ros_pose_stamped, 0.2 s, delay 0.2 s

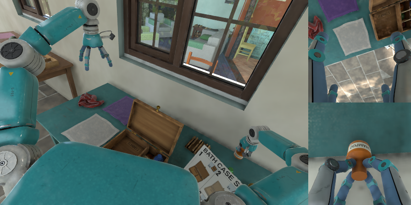R 534 -564 99, 25 -12 -96, 93 30 21, 20, tips 0 -17 123, 17 0 123, 0 15 123, -16 0 123. L 500 282 506, 0 0 -100, 0 -100 0, 126, tips 0 73 123, 73 0 123, 0 -73 123, -73 0 123. Base. Camera -104 -91 811, 78 10 -61, 20 -97 10
right_pose: {position: {x: 0.5338, y: -0.5642, z: 0.0992}, orientation: {x: 0.590, y: 0.795, z: 0.026, w: 0.140}}
right_gripper: {position: 0.0195}
right_thumb: {thumb_x: 0.0000, thumb_y: -0.0174, thumb_z: 0.1228}
right_index: {index_x: 0.0167, index_y: 0.0000, index_z: 0.1232}
right_middle: {middle_x: 0.0000, middle_y: 0.0155, middle_z: 0.1229}
right_ring: {ring_x: -0.0164, ring_y: 0.0000, ring_z: 0.1226}
left_pose: {position: {x: 0.4996, y: 0.2816, z: 0.5061}, orientation: {x: -1.000, y: -0.001, z: 0.002, w: 0.000}}
left_gripper: {position: 0.1261}
left_thumb: {thumb_x: 0.0000, thumb_y: 0.0727, thumb_z: 0.1231}
left_index: {index_x: 0.0728, index_y: 0.0000, index_z: 0.1231}
left_middle: {middle_x: 0.0000, middle_y: -0.0728, middle_z: 0.1231}
left_ring: {ring_x: -0.0728, ring_y: 0.0000, ring_z: 0.1231}
base: {forward: 0.0000, left: 0.0000, turn_left: 0.000}

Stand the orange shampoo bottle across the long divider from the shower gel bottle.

right_pose: {position: {x: 0.5310, y: -0.5623, z: 0.1216}, orientation: {x: 0.589, y: 0.795, z: 0.026, w: 0.140}}
right_gripper: {position: 0.0046}
right_thumb: {thumb_x: 0.0000, thumb_y: -0.0036, thumb_z: 0.1159}
right_index: {index_x: -0.0032, index_y: -0.0010, index_z: 0.1121}
right_middle: {middle_x: 0.0000, middle_y: -0.0033, middle_z: 0.1121}
right_ring: {ring_x: 0.0024, ring_y: -0.0010, ring_z: 0.1128}
left_pose: {position: {x: 0.4995, y: 0.2818, z: 0.5062}, orientation: {x: -1.000, y: -0.001, z: 0.002, w: 0.000}}
